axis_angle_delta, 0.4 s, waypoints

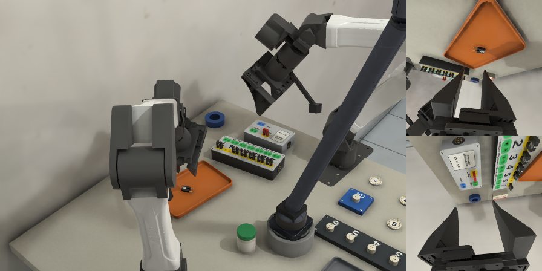R 253 -237 126, 57 10 -82, -17 99 0, 75. L 270 44 74, 20 -53 -83, 92 38 -2, 40. Camera -437 639 846, 59 -55 -59, -71 -70 -6

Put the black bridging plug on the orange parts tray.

right position: 0.0 0.0 0.0; rotation: -0.73 -0.06 -0.68 0.1; gripper: 7.5
left position: 0.6 5.1 4.5; rotation: -0.20 0.96 0.20 0.7
